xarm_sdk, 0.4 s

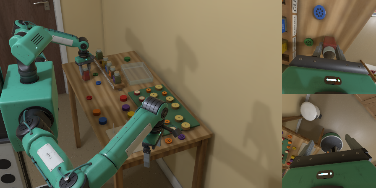R 502 -401 285, 0 0 -100, -56 -83 0, 110. L 304 667 58, -1 0 -100, -92 -39 1, 44. Base. Camera 263 -1279 1154, 18 81 -55, 98 -21 1
right.set_servo_cartesian([501.7, -400.9, 284.9, -180.0, 0.2, -33.8])
right.set_gripper_position(850)
left.set_servo_cartesian([304.5, 666.5, 58.0, 179.5, 0.0, -67.1])
left.set_gripper_position(337)
base.move(0.0, 0.0, 0.0)

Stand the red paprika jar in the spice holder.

left.set_servo_cartesian([306.3, 694.7, 103.0, 179.6, 0.0, -59.0])
left.set_gripper_position(244)
